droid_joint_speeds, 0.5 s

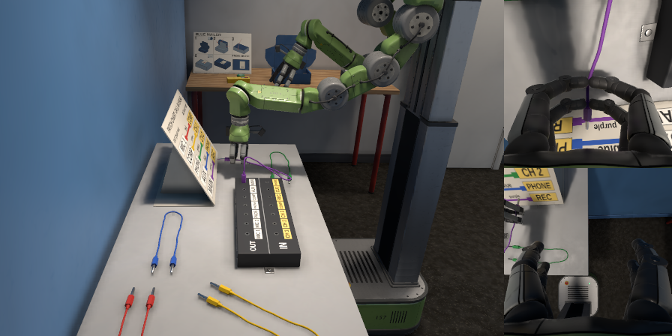R joints -6 -56 88 93 39 -116 134, 458 -160 257, 50 5 -87, 2 -100 -5, 126, tips 18 -74 147, 18 74 147, -18 74 147, -18 -74 147. L joints -5 30 17 47 38 -115 -56, 620 154 48, 0 0 -100, 16 99 0, 0, tips 19 8 131, 18 -7 131, -18 -9 130, -18 9 130. Torso joints 764. Base. Camera 660 1530 678, -6 -90 -43, -100 5 3

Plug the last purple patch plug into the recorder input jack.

[0.00, 0.00, -0.02, -0.01, -0.02, 0.04, -0.02, 0.00, 0.000, 0.000, 0.000, 0.000, 0.000, 0.000, 0.000, 0.000, 0.000, 0.000, 0.000, 0.000, 0.14, -0.23, 0.49, 0.29, 0.61, -0.92, 0.48, 1.00, 0.000, -0.008, -0.004, 0.000, 0.010, -0.007, 0.000, 0.011, -0.006, 0.000, -0.010, -0.006, 0.010, 0.000, 0.000, 0.000]
